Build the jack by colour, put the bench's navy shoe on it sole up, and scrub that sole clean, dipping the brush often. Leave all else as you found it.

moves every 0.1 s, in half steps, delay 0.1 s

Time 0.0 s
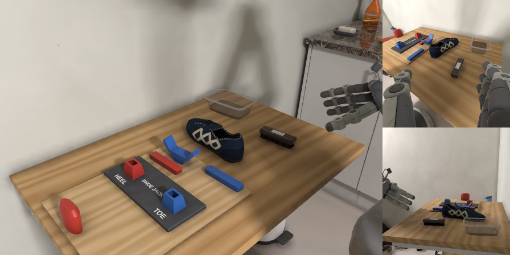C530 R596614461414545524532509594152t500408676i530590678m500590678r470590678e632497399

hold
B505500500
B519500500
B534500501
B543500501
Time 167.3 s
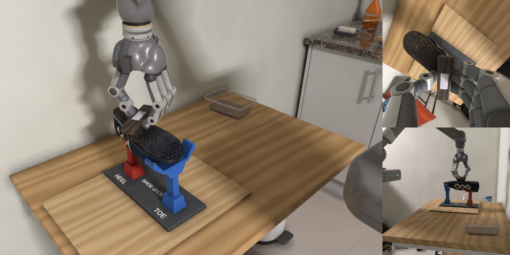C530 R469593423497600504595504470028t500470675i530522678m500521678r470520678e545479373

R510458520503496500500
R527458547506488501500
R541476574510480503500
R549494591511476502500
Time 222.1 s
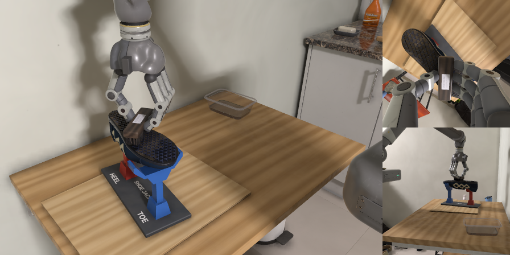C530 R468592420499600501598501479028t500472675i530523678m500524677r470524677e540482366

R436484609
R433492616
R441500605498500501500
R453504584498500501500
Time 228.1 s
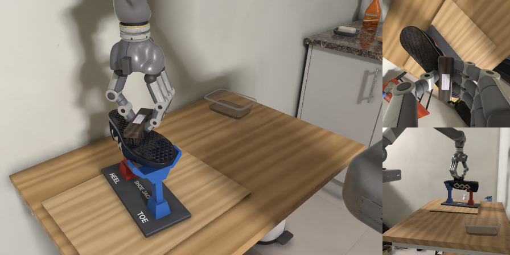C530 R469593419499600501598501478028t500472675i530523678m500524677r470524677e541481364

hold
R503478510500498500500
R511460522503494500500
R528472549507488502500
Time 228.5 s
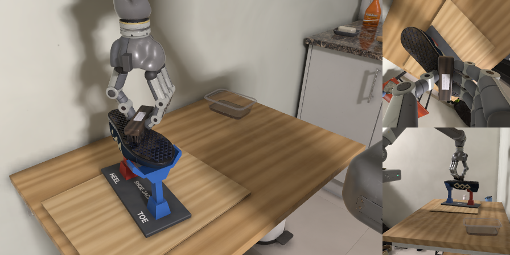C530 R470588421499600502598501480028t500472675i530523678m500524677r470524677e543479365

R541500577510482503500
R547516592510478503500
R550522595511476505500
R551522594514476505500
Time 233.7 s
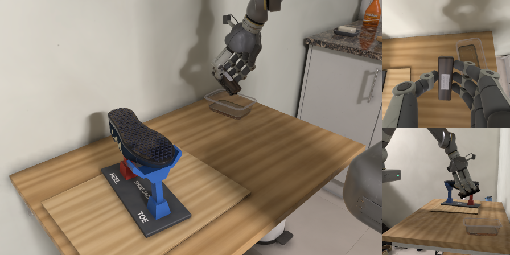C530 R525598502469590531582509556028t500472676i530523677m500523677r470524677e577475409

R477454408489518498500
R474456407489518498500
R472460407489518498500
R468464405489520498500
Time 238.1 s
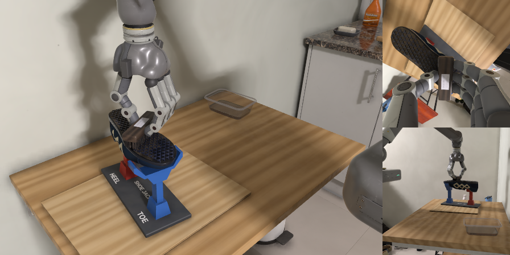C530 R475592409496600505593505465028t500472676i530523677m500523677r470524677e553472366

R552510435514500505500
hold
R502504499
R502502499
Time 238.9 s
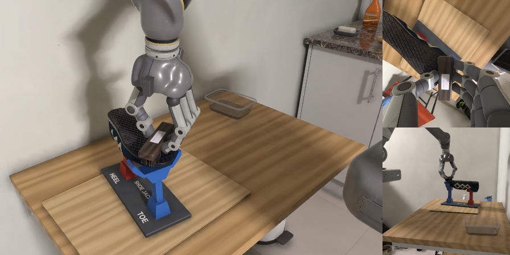C530 R482593401494599511593510465028t500472676i530523678m500523677r470524677e560468360

hold
R475490533495500496500
R451482565488500494500
R441488578488500494500
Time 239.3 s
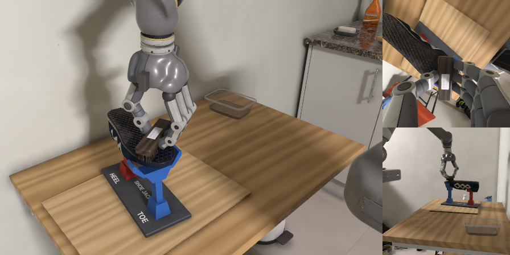C530 R476591408496600507593506465028t500472676i530523678m500523677r470524677e554472364

R446498572491500494500
R450504567493500498500
R461510558
R504510499498500501500
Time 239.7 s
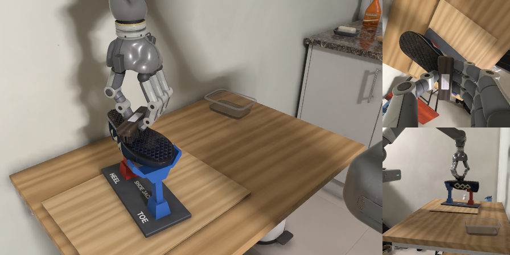C530 R466592422500600501593501465028t500472676i530523678m500523677r470524677e542481373

R551502431501500502500
R577504395509500506500
R575506399517500510500
R534498455511500505500
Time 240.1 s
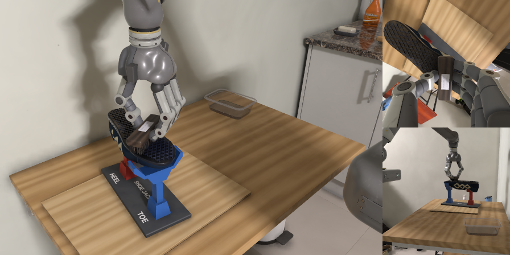C530 R478593405495600508593508465028t500472676i530523678m500523677r470524677e556470362

R482486526496500495500
R448490568490500493500
R444498573490500493500
R451504568492500496500
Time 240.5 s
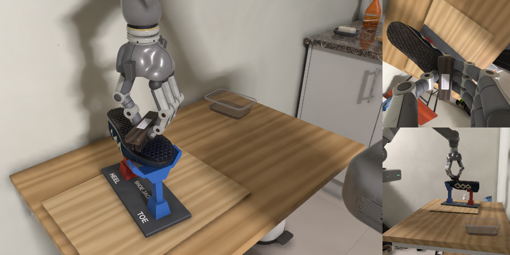C530 R471591415499600504593503465028t500472676i530523678m500523677r470524677e547476368

R456510565494500499500
R495510514t500524490
R543502444
R573502397509500506500
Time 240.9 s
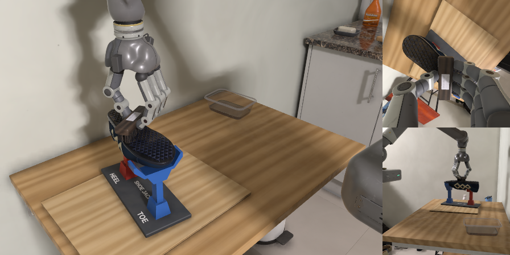C530 R470593417499600501593501465028t500472676i530523678m500523677r470524677e545478370

R577506395517500510500e593434437
R543500444512500506500
R492488516498500497500
R452486563490500493500
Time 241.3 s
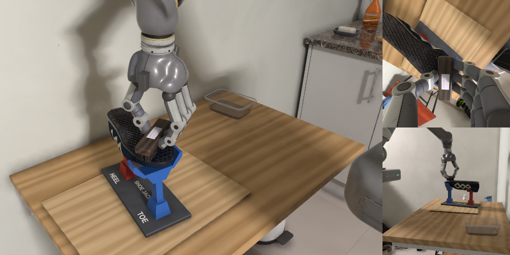C530 R478592406495600508593507465028t500472676i530523678m500523677r470524677e556471363

R443496574490500493500
R449502569492500496500
R454508569494500499500
R484510526497500500500
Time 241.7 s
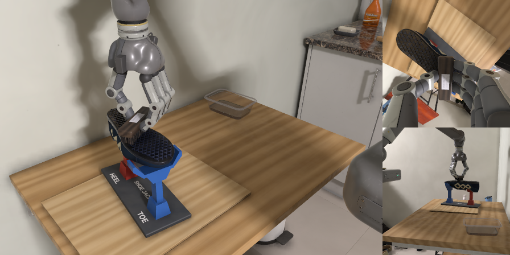C530 R466592421499600501594501465028t500472676i530523678m500523677r470524677e542481372

R534506455
R570502402506500505500
R580504392517500510500
R554502431515500507500
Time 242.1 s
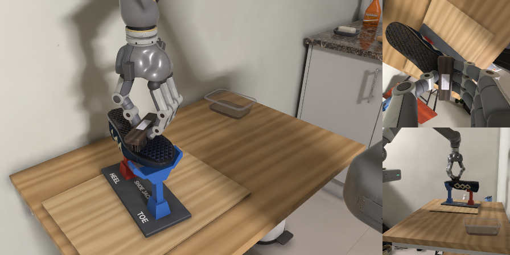C530 R477593407495600507593507465028t500472676i530523678m500523677r470524677e554471363

R500490500500500500500
R457484556491500494500
R443494574490500493500
R447502571491500494500
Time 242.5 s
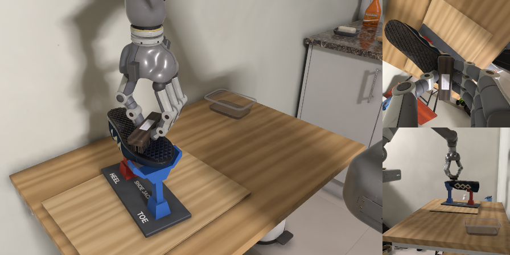C530 R472591413498600504593504465028t500472676i530523678m500523677r470524677e549475366

R452508570495500496500
R476510538497500500500
R524506468
R562500412504500505500
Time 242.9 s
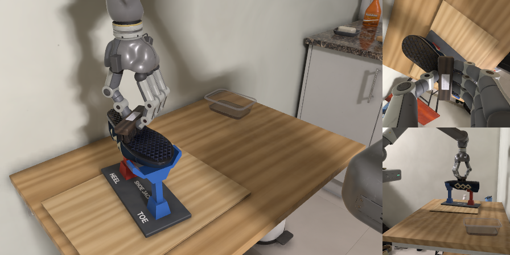C530 R468593419500600501593501464028t500472676i530523678m500523677r470524677e543479371

R578504393514500509500
R563504420516500508500
R512492486503500500500
R464484549492500493500
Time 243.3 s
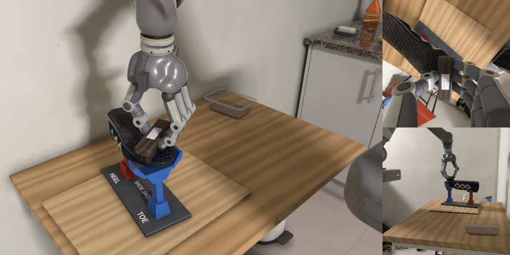C530 R479592404494599508593508465028t500472676i530523678m500523677r470524677e556470361

R443492574490500493500e441540548
R445500570492500496500
R452506570493500498500
R468510548
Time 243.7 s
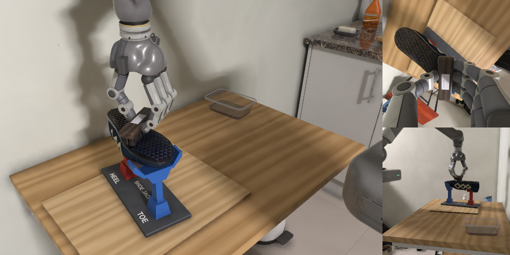C530 R467592420499600502594501465028t500472676i530523678m500523677r470524677e543480371

R514508485
R557500422502500503500
R578504393512500506500
R574506404520500510500
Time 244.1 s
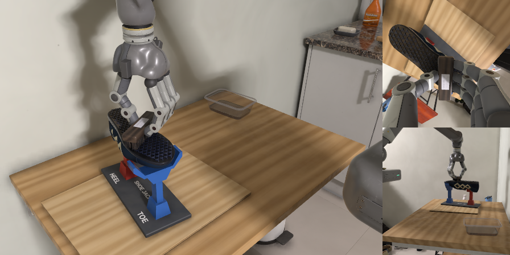C530 R475593409497600505593505465028t500472676i530523678m500523677r470524677e552473365

R545506440513500508500
R516504478
hold
hold
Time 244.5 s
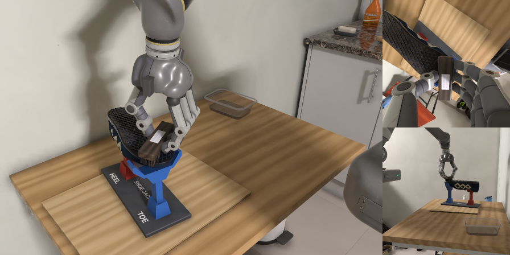C530 R481594402493599511593510465028t500472676i530523678m500523677r470524677e559469360

hold
hold
hold
hold
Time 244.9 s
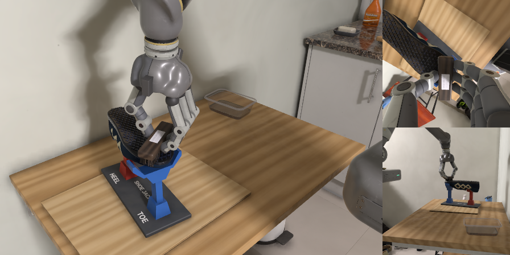C530 R481594402494599511593510465028t500472676i530523678m500523677r470524677e559469360

hold
R505476506500498500500
R509456519503494500500
R523456545506488501500
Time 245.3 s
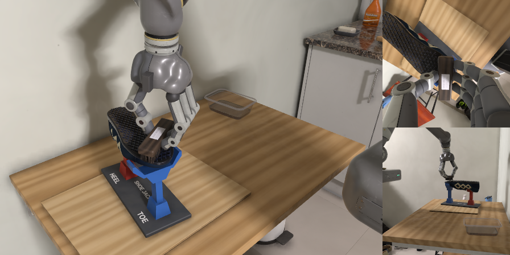C530 R482589403493599511594510467028t500472676i530523678m500523677r470524677e562467360

R535474571508482501500
R540488589508476501500
R544496594508474501500
R545502596510476503500
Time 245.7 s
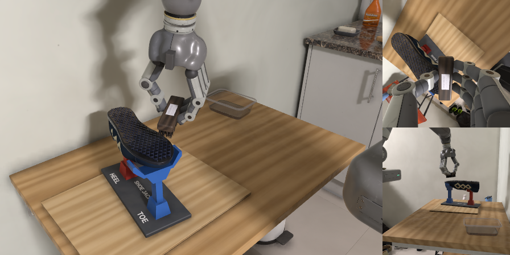C530 R490585421490598516598513484028t500472676i530523678m500523677r470524677e568465365

R546508593511476502500
R546512593511476502500
R544512594511476505500
R544514594510476503500
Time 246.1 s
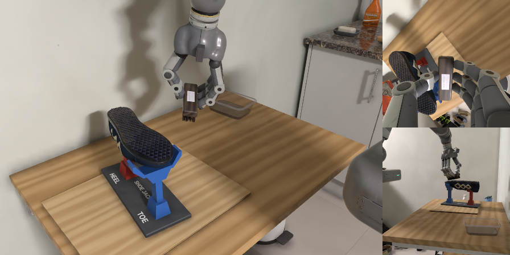C530 R500588442484596521599516504028t500472676i530523678m500523677r470524677e570464372

R543514593511474502500
R543516593511474502500
R546518593511476502500
R546518593511476502500
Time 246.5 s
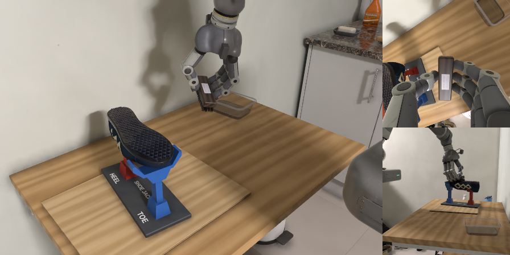C530 R510591463479594525596515524028t500472676i530523678m500523677r470524677e571466383

R544518591511476502500
R544520591513476501500
R543520593513478501500
R543522593512478499500
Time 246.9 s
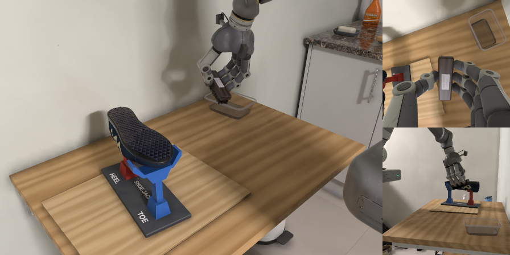C530 R519596484474592529590513542028t500472676i530523678m500523677r470524677e574470396

R543522593512476499500
R544524591513476501500
R544526591513478501500
R543530590512478499500
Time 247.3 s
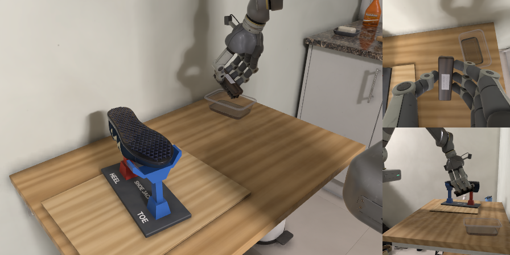C530 R529601504469590531581508558028t500472676i530523678m500523677r470524677e580476413

R539534588512478499500
R540536585510478500500e555548576
R538534579510480500500e555550569
R530528565508484501500e541542552
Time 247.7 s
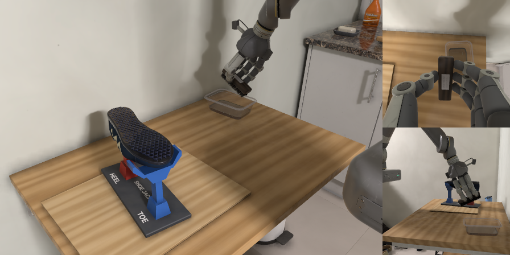C530 R538609523465588532571502571028t500472676i530523678m500523677r470524677e590486429

R519520543508488501500
R508510521
hold
R500500500500500500500
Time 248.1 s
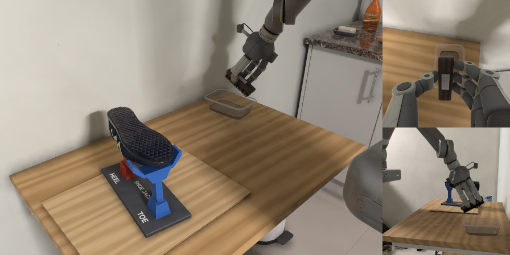C530 R540612529463587533567500574028t500472676i530523678m500523677r470524677e594491434

hold
hold
B501500500
R499498498 B509500500
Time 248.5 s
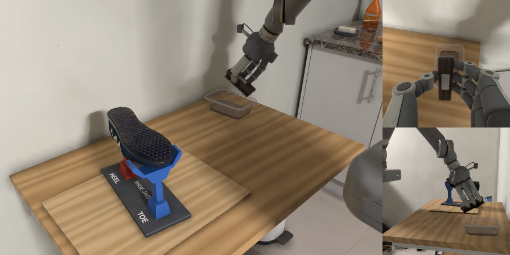C530 R540612529463587533567500575028t500472676i530523678m500523677r470524677e594491434

B522500500
B531500500
B528500499
B514500499
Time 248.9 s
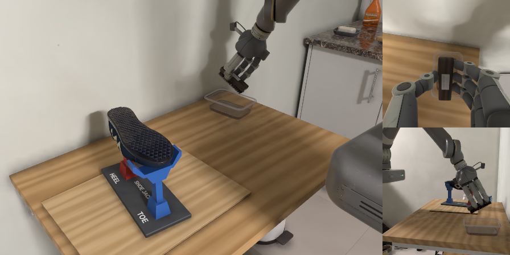C530 R533613539463587533567500575028t500472676i530523678m500523677r470524677e587491442

hold
hold
hold
hold
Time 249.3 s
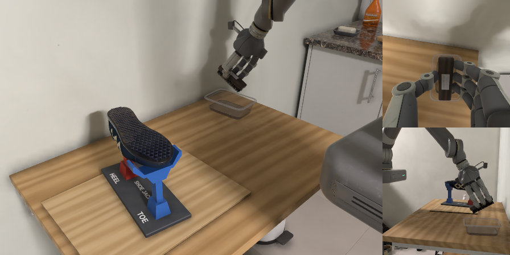C530 R534612539463587533567500574028t500472676i530523678m500523677r470524677e587491443

hold
hold
R499526498
R497554500
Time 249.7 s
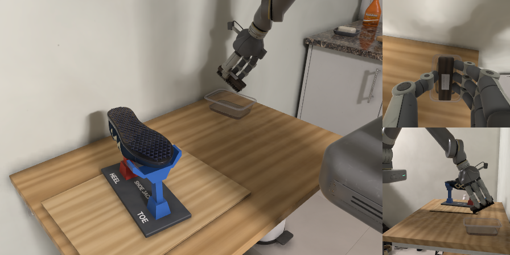C530 R534614538463587533567500574028t500472676i530523678m500523677r470524677e587492444

R497574500
R498578501
R499570498
R499552498
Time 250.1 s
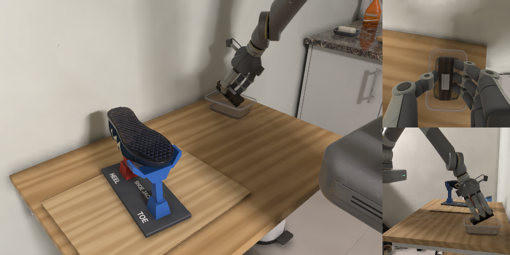C530 R533630539463587533567500574028t500472676i530523678m500523677r470524677e588501451

R499526498
hold
hold
hold
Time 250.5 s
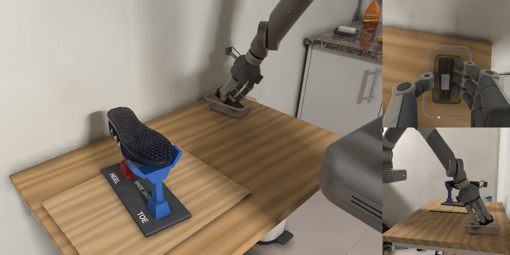C530 R533634538463587533567500574028t500472676i530523678m500523677r470524677e588503452

hold
R501472502
R500444497
R495420486500502500500
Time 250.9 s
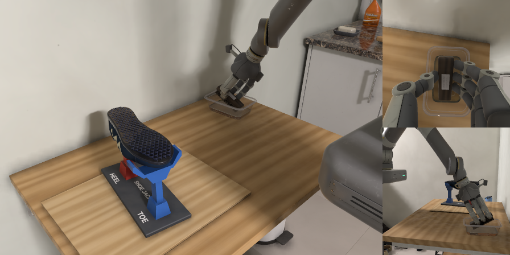C530 R533628538463587533567500574028t500472676i530523678m500523677r470524677e588499450

R490412473497504500500
R481420447494510499500
R472434424492514499500
R468442412490516500500
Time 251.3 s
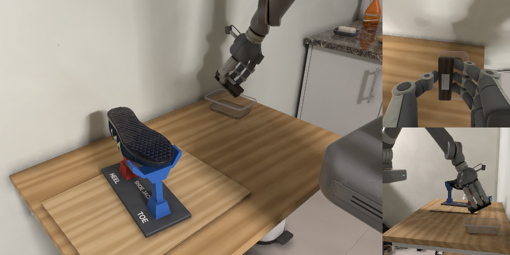C530 R529611528465588533572502569028t500472676i530523678m500523677r470524677e582485436

R467446410490516500500
R468448409490518500500
R468448409490518500500
R466446409489516498500
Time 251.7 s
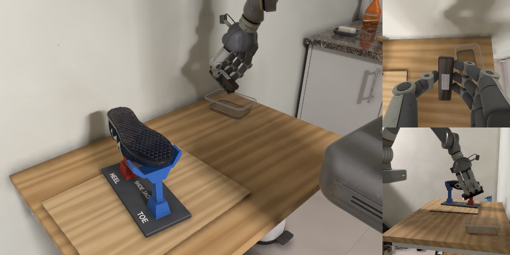C530 R523599508469589532581507559028t500472676i530523678m500523677r470524677e575473417

R465448412489516498500
R462452411489518498500
R458456409489520498500
R453460408488520497500
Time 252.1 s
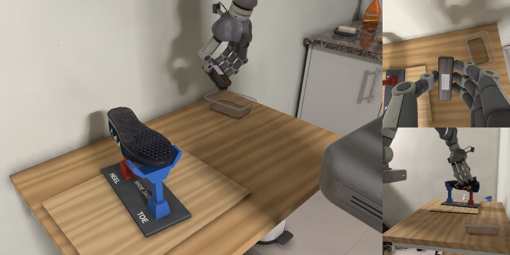C530 R515588488473592529588511546028t500472676i530523678m500523677r470524677e572465399

R448464409488520497500
R445470411488522497500
R442476411486522495500
R438480412486522495500
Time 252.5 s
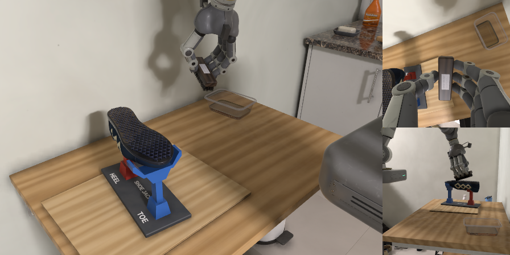C530 R503581468479595524594513530028t500472676i530523678m500523677r470524677e571463388

R435484414485522493500
R431488416485524493500
R428492419485524493500
R427496420485522493500
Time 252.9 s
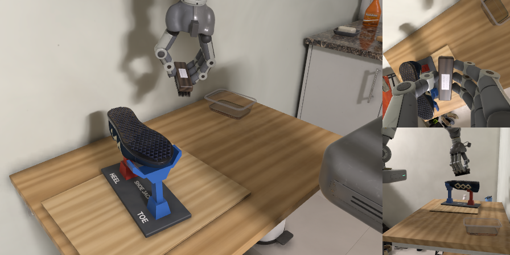C530 R488578450488598517599511511028t500472676i530523678m500523677r470524677e565464383

R427500420485522493500
R425504424488524494500
R423508425486524495500e443526497
R425510428485522493500e441530501
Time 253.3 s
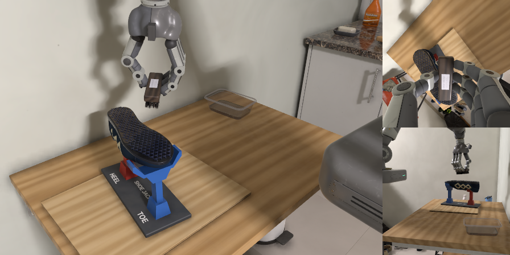C530 R472579432495599509600506492028t500472676i530523678m500523677r470524677e553469381

R431510436485520493500
R441508446489516495500
R458506459493512498500
R480502480494506499500
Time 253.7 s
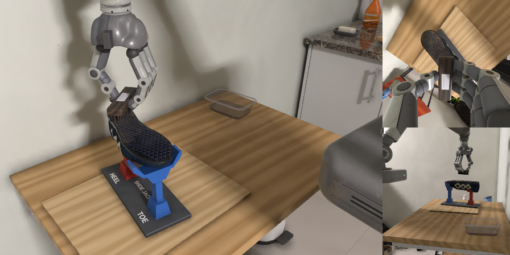C530 R459581420500600502598500479028t500472676i530523678m500523677r470524677e542475380

hold
hold
hold
R482504550501500502500
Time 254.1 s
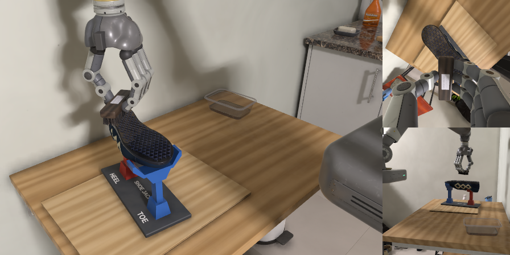C530 R458581419500600500598500479028t500472676i530523678m500523677r470524677e542476380

R467508604
R455514639
R455518642501500502500
R463534616501500502500
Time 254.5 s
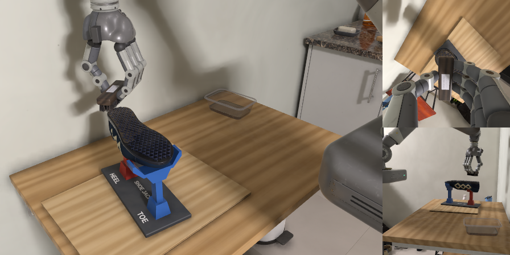C530 R450584446500600501598500478028t500472676i530523678m500523677r470524677e530489394

R474550583498500501500
R486544542
R499528506
R527508458
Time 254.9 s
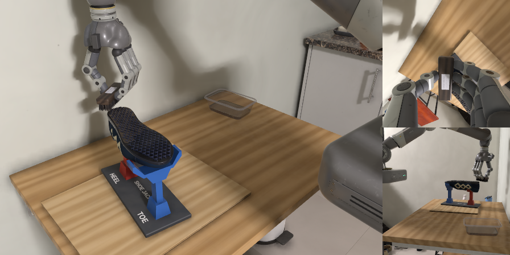C530 R446593457500600499598499478028t500472676i530523678m500523677r470524677e524499401

R549500422
R563500397
R567500384503498500500
R569502380
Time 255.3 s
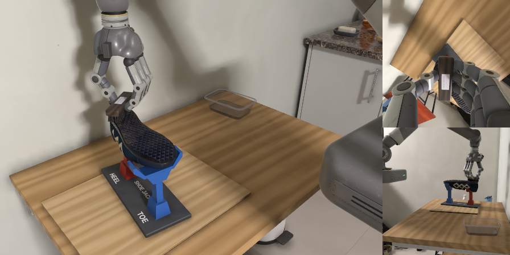C530 R458592436499600501598502479028t500472676i530523678m500523677r470524677e535482388

R570502382502500499500e567440446
R534498448e533474478
R474488546502500499500
R432488614499500498500
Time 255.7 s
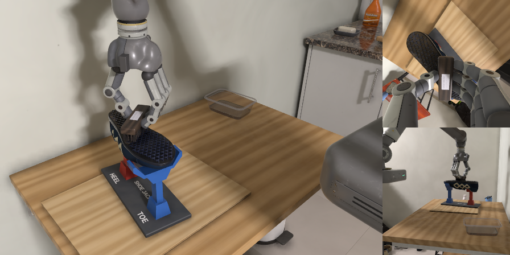C530 R464591426498600503598503479028t500472676i530523678m500523677r470524677e542476382

R424496630
R434504617497500500500
R443508598497500500500
R443512588497500500500
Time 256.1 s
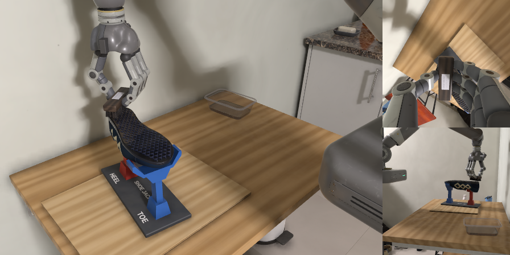C530 R450591451500600500598500479028t500472676i530523678m500523677r470524677e527493397

R470510547
R517504475
R549494422
R565496396
